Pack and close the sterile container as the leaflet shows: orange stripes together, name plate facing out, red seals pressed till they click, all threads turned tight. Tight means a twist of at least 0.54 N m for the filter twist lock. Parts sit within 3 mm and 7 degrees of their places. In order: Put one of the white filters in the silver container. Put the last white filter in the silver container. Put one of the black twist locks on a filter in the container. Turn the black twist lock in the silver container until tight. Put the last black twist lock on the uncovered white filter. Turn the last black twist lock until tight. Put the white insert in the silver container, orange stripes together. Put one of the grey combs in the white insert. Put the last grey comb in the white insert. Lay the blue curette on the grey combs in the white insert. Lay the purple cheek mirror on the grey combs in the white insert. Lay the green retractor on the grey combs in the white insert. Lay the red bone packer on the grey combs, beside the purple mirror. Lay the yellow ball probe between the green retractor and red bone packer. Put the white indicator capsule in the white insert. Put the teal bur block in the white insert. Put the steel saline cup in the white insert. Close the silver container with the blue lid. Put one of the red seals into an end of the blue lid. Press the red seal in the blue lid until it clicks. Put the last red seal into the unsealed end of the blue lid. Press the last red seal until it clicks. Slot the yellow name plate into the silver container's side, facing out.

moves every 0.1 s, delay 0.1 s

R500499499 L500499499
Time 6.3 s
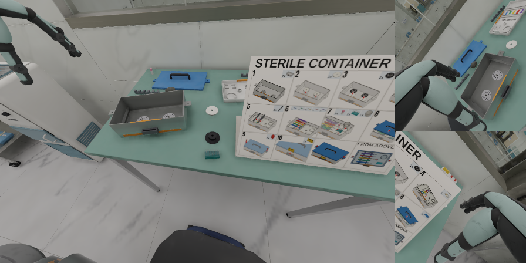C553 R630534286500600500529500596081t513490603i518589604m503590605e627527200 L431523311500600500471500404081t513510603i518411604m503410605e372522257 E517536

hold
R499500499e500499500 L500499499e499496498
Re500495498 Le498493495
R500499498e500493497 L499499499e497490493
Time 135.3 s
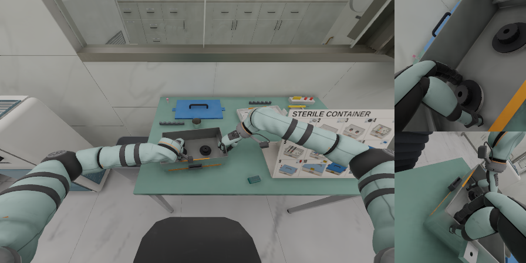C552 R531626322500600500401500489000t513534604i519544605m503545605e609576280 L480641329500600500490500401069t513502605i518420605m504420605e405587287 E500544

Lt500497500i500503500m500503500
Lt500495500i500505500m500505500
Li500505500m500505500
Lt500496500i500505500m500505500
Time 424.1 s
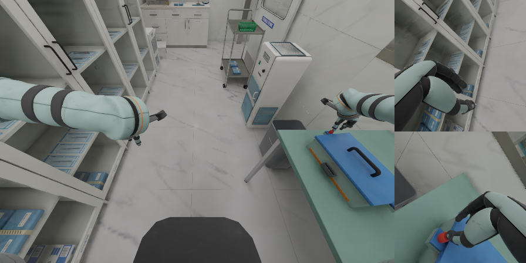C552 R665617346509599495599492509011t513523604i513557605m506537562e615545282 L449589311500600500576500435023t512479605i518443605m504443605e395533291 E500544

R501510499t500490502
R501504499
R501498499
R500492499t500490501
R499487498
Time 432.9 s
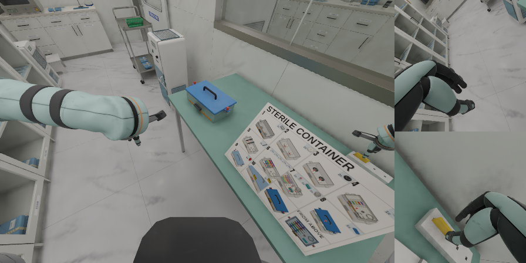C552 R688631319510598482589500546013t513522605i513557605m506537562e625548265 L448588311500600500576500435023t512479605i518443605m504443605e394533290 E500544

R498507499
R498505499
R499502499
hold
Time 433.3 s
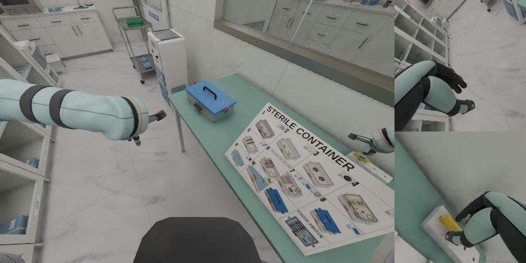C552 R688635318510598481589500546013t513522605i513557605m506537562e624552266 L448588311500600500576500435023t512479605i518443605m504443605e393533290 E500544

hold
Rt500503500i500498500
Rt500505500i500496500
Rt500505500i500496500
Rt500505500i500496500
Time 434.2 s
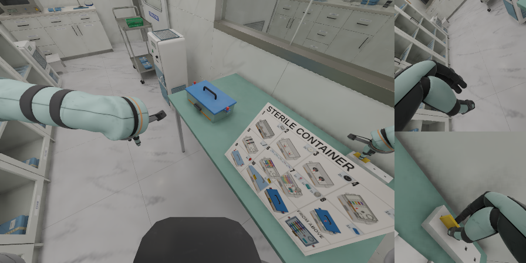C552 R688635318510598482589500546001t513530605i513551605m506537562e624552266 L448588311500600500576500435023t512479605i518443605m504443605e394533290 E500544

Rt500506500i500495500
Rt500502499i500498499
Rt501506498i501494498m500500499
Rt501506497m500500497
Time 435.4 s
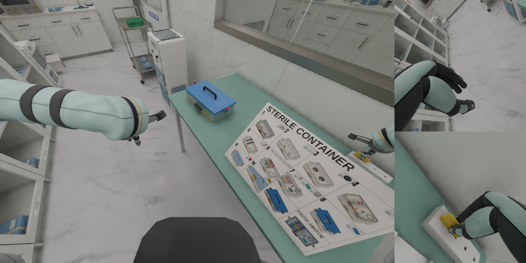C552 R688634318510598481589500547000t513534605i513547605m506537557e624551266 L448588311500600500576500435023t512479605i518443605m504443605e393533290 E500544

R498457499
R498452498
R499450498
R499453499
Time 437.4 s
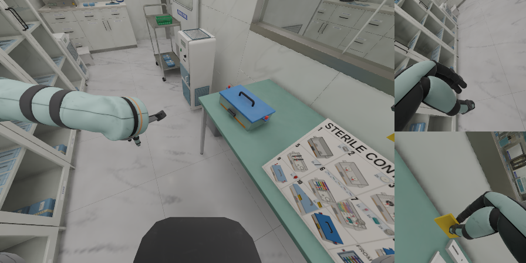C552 R689595318511598481589499546000t513534605i513547605m506537557e632530251 L449589310501600499576499435023t512479605i518443605m504443605e399532289 E500544

B503509507
B509519513
B516532522
B520542528
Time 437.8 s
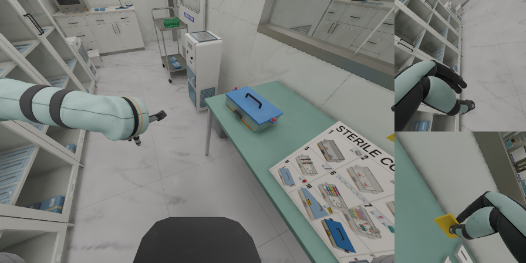C551 R687599319508598482589501546000t513534605i513547605m506537557e625531254 L447587312498600500576501435023t512479605i518443605m504443605e391533292 E500544

B521547530
B520544529
B516534523
B510520514
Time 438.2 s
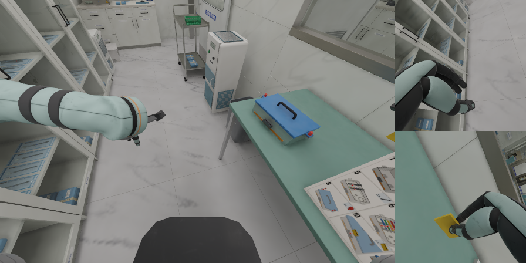C552 R689595318511598481589499546000t513534605i513547605m506537557e633530250 L449589310501600499576499435023t512479605i518443605m504443605e399533287 E500544

hold
hold
hold
hold
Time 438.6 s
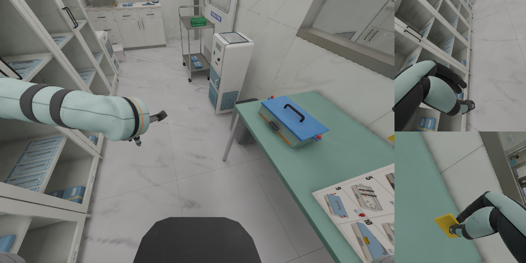C552 R689597318509598482589500546000t513534605i513547605m506537557e626531254 L449588311500600500576500435023t512479605i518443605m504443605e393532290 E500544

hold
hold
hold
hold
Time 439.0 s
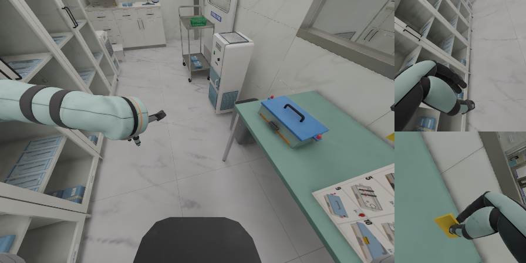C552 R689596318510598481589500546000t513534605i513547605m506537557e628530253 L448589311500600499576499435023t512479605i518443605m504443605e394533289 E500544

R494499494500506500500 L501498498
R484498491500513500500
R475497488500520499500
R469497486500525499500
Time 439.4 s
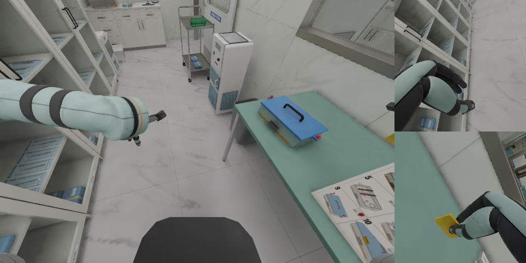C552 R684597316507598481594500534000t513534605i513547605m506537557e627529253 L448588311500600500576500435023t512479605i518443605m504443605e393533290 E500544

R467498487500528500500
R468499487499529500500
R468499489499529500500
R468499490499529500500
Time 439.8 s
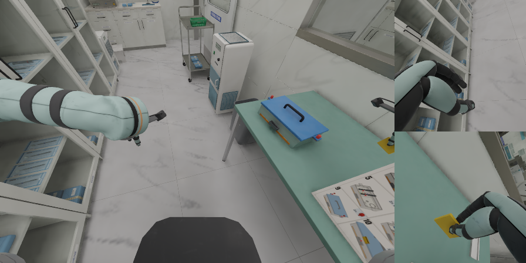C552 R670597311500598479600499493000t513534605i513547605m506537557e627527253 L448588311500600500576500435023t512479605i518443605m504443605e394533290 E500544

R469498492499530500500
R469498494499530500500
R469499495499529500500
R470499497499529500500
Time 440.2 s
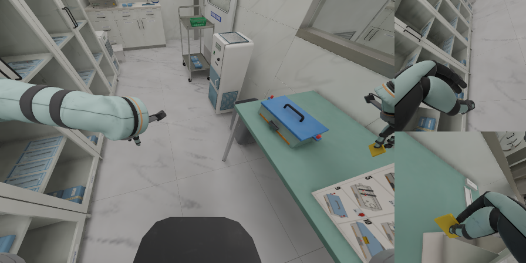C552 R656597308491598481587498450000t513534605i513547605m506537557e624526259 L448588311500600500576500435023t512479605i518443605m504443605e394533290 E500544

R470498499500530500500
R470498501500530501500
R471499502499529501500
R472499504499529500500
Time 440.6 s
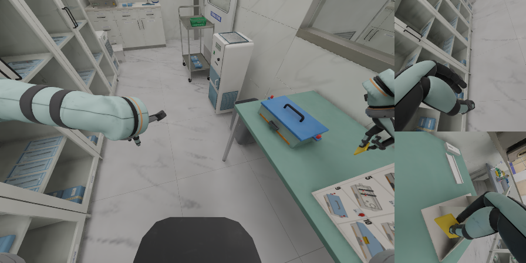C552 R644597309484598487556498417000t513534605i513547605m506537557e621527265 L448588311500600500576500435023t512479605i518443605m504443605e394533290 E500544

R473499506499529500500
R473499507499529501500
R474498509500529501500
R475498510500529500500
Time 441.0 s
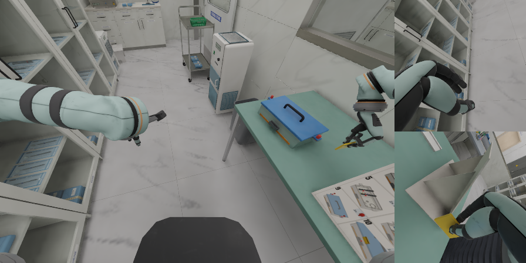C552 R632597312480598494515497401000t513534605i513547605m506537557e619530271 L448588311500600500576500435023t512479605i518443605m504443605e394533290 E500544

R475499512500529500500
R475499514500528500500
R475499516500528501500
R476499518500529501500
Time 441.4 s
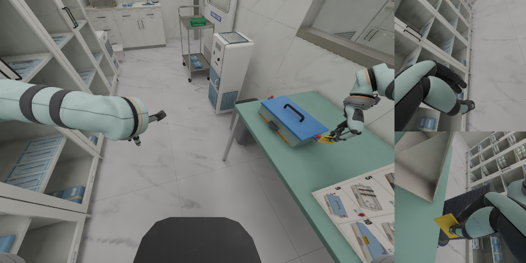C552 R621597319479598502471496404000t513534605i513547605m506537557e618534274 L448588311500600500576500435023t512479605i518443605m504443605e394533290 E500544

R477499520500529501500
R477500521500529501500e498508504
R477502523500529500500e498508504
R478504525501529500500
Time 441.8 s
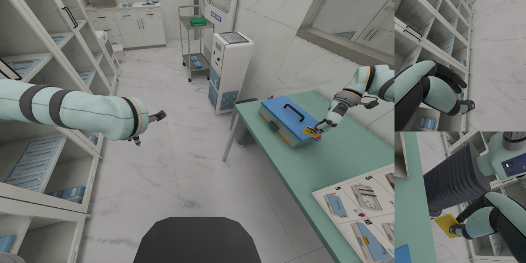C552 R611598329481598510432495427000t513534605i513547605m506537557e618538275 L448588311500600500576500435023t512479605i518443605m504443605e394533290 E500544

R479508527501529500500
R480514527501528501500
R484529521501521501500
R490543513501513500500
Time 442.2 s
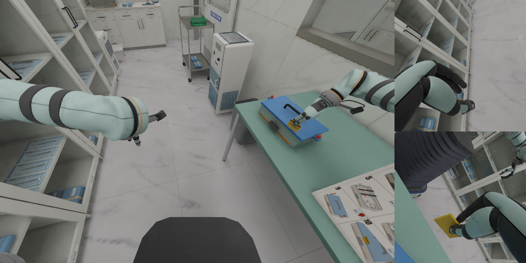C552 R603604341486598517408494460000t513534605i513547605m506537557e618543276 L448588311500600500576500435023t512479605i518443605m504443605e394533290 E500544

R495549506501506499500
R499548501
R500538499
R499526499
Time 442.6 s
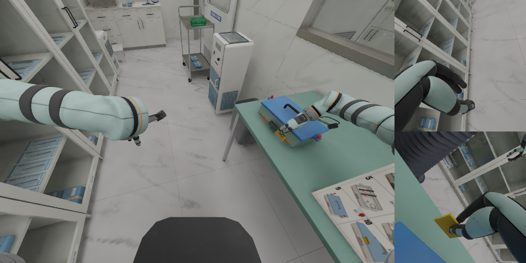C552 R601625344488598517405494468000t513534605i513547605m506537557e614555280 L448588311500600500576500435023t512479605i518443605m504443605e394533289 E500544

R499513498501500500500
hold
hold
hold
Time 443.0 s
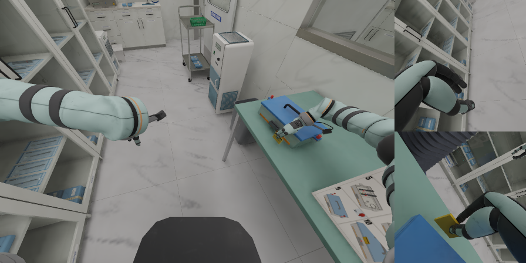C552 R601631344487597518405494468000t513534605i513547605m506537557e612560281 L448588311500600500576500435023t512479605i518443605m504443605e394533290 E500544

R499504499
R499510499499500501500
R499510499
R499507499
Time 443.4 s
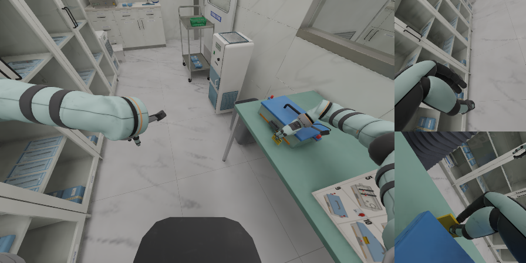C552 R601634344487598517405493468000t513534605i513547605m506537557e611563282 L448588311500600500576500435023t512479605i518443605m504443605e394533290 E500544

R499504499
R500502498
R499500498
Rt500505499i501495499m500500499
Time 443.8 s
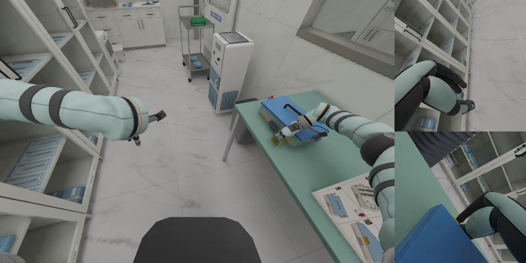C552 R601636344487598517405493468000t513534605i513547605m506537557e609565284 L448588311500600500576500435023t512479605i518443605m504443605e394533290 E500544

Rt500502500i500498500
Rt500499500i500501500m500500501
Rt500499500m500500501
Rt500498499i500502499
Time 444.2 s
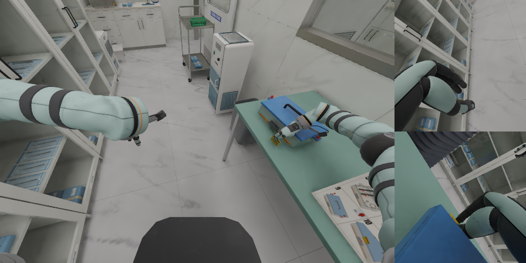C552 R601636344487598518405493468000t512533605i513548606m506537557e609565284 L448588311500600500576500435023t512479605i518443605m504443605e394533290 E500544

Rt500497500i499503500
Rt500493500i499506500m500500501
Rt500494500i499504500m500500502
Ri500501500
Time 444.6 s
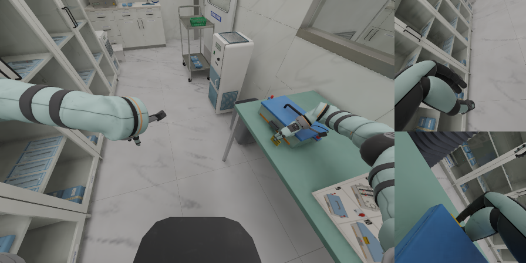C552 R601636344487598517405493468004t512528605i513552606m506537558e609565284 L448588311500600500576500435023t512479605i518443605m504443605e394533290 E500544

Rt500499500m500500502
hold
Rm500500502
hold
Rm499500502
hold
Rm500500501
hold
R499497499t501499500i500501500
R499489499t501496500i500505500
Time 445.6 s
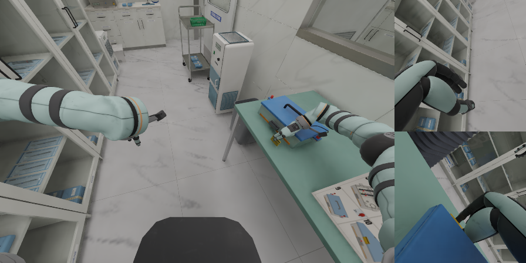C552 R601636344487598518405493468006t512526605i513552606m505537562e609565284 L448588311500600500576500435023t512479605i518443605m504443605e394533290 E500544

R499478498t501499500i500501500
R499465498t500495500i500506500
R499455498t500490500i500510500
R499451498t500485500i500515500
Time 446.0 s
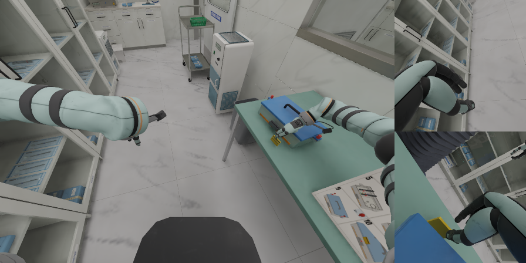C552 R601628344487598518405493468010t513523605i513556606m505537562e612559281 L448588311500600500576500435023t512479605i518443605m504443605e394533289 E500544

R499452498t500483500i500517500
R499461499t500487499
R499473499
R499486499
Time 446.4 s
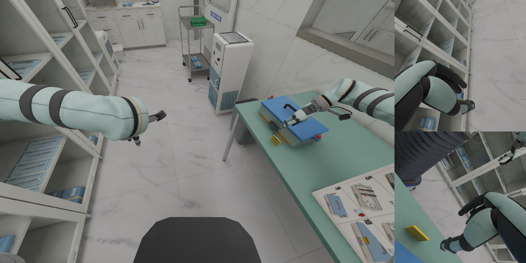C552 R601608344487598518405493468037t513505605i513574606m505537562e617548278 L448588311500600500576500435023t512479605i518443605m504443605e394533290 E500544

R499494499t500499500
hold
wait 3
R499499498
hold
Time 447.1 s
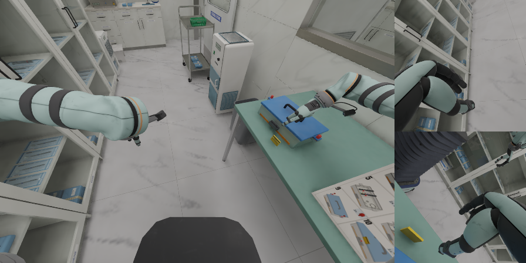C552 R601605344487598518405493468041t513502605i513576606m505537562e617546277 L448588311500600500576500435023t512479605i518443605m504443605e394533290 E500544

R499499499
hold
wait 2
R498498499
R496499501501501500500
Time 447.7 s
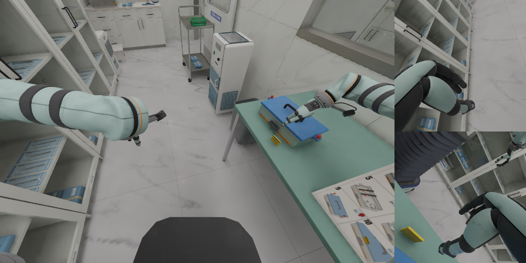C552 R601605344487598517405493468041t513502605i513576606m505537562e617546277 L448588311500600500576500435023t512479605i518443605m504443605e394533290 E500544

R493500504504502500500e499497502
R490501508507503501500e499495501
R485500512509505501500e500497502
R481501515510507502500e500497500
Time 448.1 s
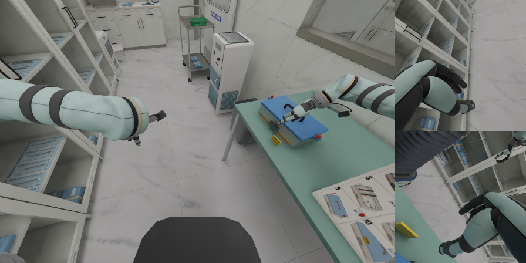C552 R598606348487596525404494471041t513502605i513576606m505537562e617545277 L448588311500600500576500435023t512479605i518443605m504443605e394533290 E500544

R479501518511510503500e500497499
R478499520512514505500e501495498
R478498521512518506500e502495496
R480499519510522506500e502496498
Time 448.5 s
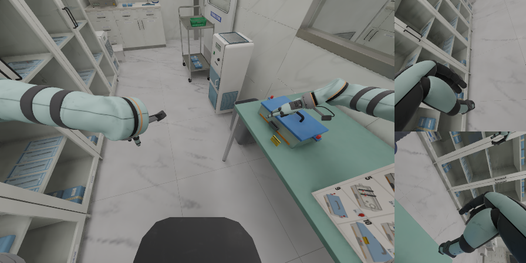C552 R589607357488590543401492488041t513502605i513576606m505537562e617543276 L448589311500600500576500435023t512479605i518443605m504443605e394533290 E500544

R484499517508526507500e502494497
R490501513505529507500e502493496
R497504508502532506500e503495495
R504508501500533505500e503497496
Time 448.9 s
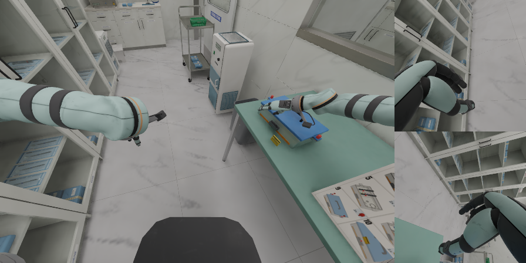C552 R584608365500585553405483527041t513502605i513576606m505537562e619540274 L448588311500600500576500435023t512479605i518443605m504443605e394533290 E500544

R511512494498533503500
R516515486495533501500
R518516480493531499500e501494497
R518516475492528498500e501497498
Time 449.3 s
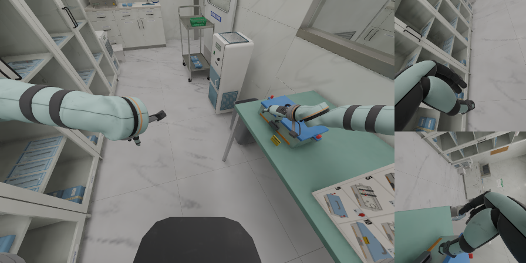C552 R590615361521588543431482570041t513502605i513576606m505537562e620537272 L448588311500600500576500435023t512479605i518443605m504443605e394533290 E500544

R518516472491524496500e501497498
R516513473492519495500
R513509476493515495500
R509506481495511496500
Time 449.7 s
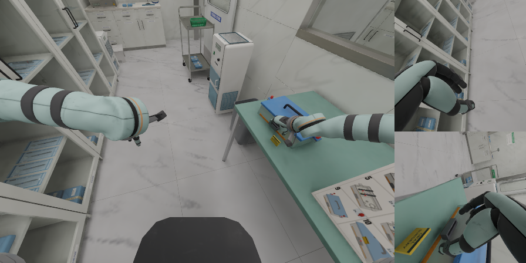C552 R598622349537590522458495591041t513502605i513576606m505537562e621536270 L448589311500600500576500435023t512479605i518443605m504443605e394533290 E500544

R505502488497507498500
R502500494498503499500
hold
hold
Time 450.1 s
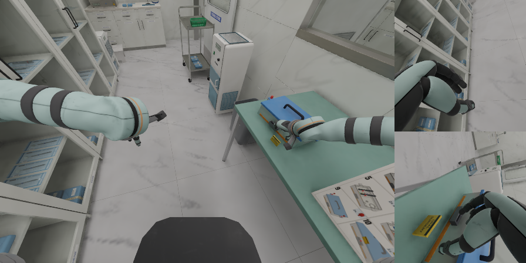C552 R600624345541590515466500594041t513502605i513576606m505537562e622536269 L448589311500600500576500435023t512479605i518443605m504443605e394533290 E500544

hold
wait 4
R500506499
R499515499501500499500
R499518499
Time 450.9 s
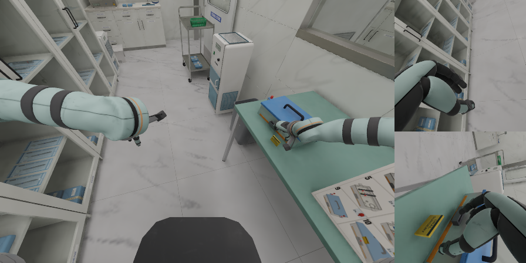C552 R600626345541590515466500594041t513502605i513576606m505537562e621536270 L448589311500600500576500435023t512479605i518443605m504443605e394533290 E500544

R499518500
R500515499
R499510499
R500507499
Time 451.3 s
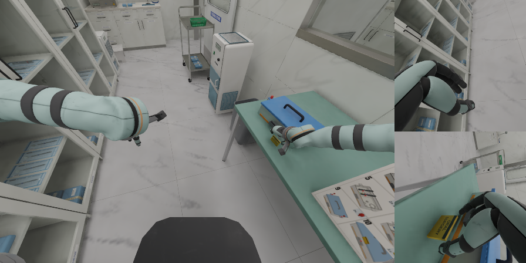C552 R600634345542590515466500594041t513502605i513576606m505537562e620542272 L448589311500600500576500435023t512479605i518443605m504443605e394533290 E500544

R500506499
R499503499
hold
hold
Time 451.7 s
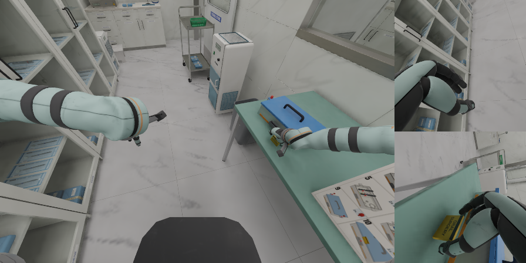C552 R600637345542590515466500594041t513503605i513576606m505537562e620545273 L448589311500600500576500435023t512479605i518443605m504443605e394533290 E500544

Rt500504500i500497500
hold
Rt500504500i500496500
Rt500503500i500496500
Rt500503500
Rt500503500i500496500
Rt500503500i500496500
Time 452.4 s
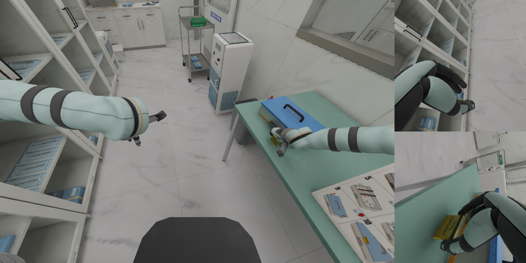C552 R600637345542590515466500594034t513508605i513571606m505537562e620545273 L448589311500600500576500435023t512479605i518443605m504443605e394533290 E500544

Rt500504500i500496500
Rt500502500i500498500
Rt500503500i500497500m500500498
Rt500504500i500496500m500500497
hold
Rt500505500m500500497
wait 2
R499488499e499491501
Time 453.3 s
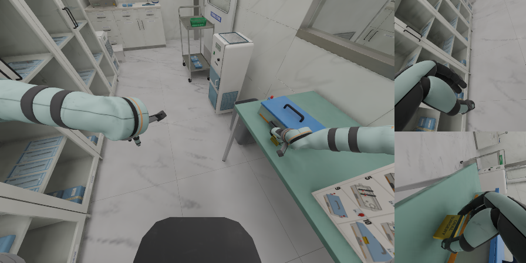C552 R600637345542590515466500594031t513509605i513569606m505537558e620545273 L448589311500600500576500435023t512479605i518443605m504443605e394533290 E500544

R499476499
R500464498
R500454498
R499449499
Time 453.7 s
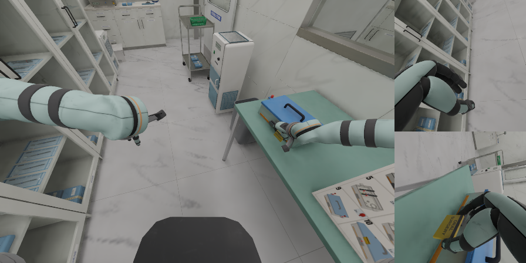C552 R600624344542590515466500594031t513509605i513569606m506537557e621538270 L448588311500600500576500435023t512479605i518443605m504443605e394532289 E500544

R499448500e501472486
R500449506
R501454516
R501471531
